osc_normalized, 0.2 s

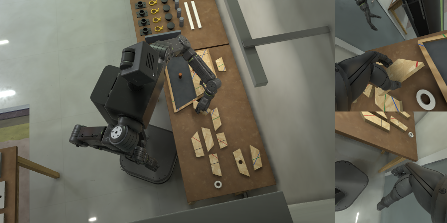R 130 -197 92, -32 0 -95, 95 0 -32, 81, tips 13 -10 103, 18 89 104, 3 90 105, -11 90 102, -24 88 86. L 315 220 88, 1 1 -100, 29 96 1, 43, tips 13 -10 105, 20 -66 105, 6 -66 105, -9 -35 47, -18 -35 43. Base. Camera 373 -447 1645, -15 35 -93, 95 32 -3

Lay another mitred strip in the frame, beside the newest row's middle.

[0.000, 0.000, 0.000, 0.000, 0.000, 0.000, -1.00, 0.000, 0.000, 0.000, 0.000, 0.000, 0.000, 0.000, 0.000, 0.000, 0.000, 0.000, 0.000, 0.000, 0.000, 0.000, -0.142, 0.198, -0.016, 0.061, -0.018, -0.185, 0.29, 0.000, 0.000, 0.000, 0.000, 0.000, 0.000, 0.000, 0.000, 0.000, 0.000, 0.000, 0.000, 0.000, 0.000, 0.000, 0.000, 0.000, 0.000]
